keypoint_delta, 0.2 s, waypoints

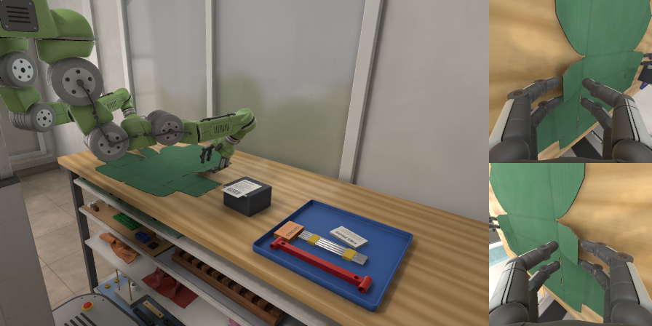R -127 461 1176, -53 80 28, 66 60 -45, 34, tips 18 -26 147, 18 24 146, -18 24 146, -18 -25 147. L -473 460 1415, 45 80 -40, 65 -60 -46, 33, tips 18 25 147, 18 -24 146, -18 -24 146, -18 25 147. Base. Camera 508, 1 36 93, 100 -3 0

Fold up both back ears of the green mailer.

R507519505477474500475490500t500500500i500501500m500500500r500500500 L500519510504480484516484476t500500500i500500500m500500500r500500500 B501500500
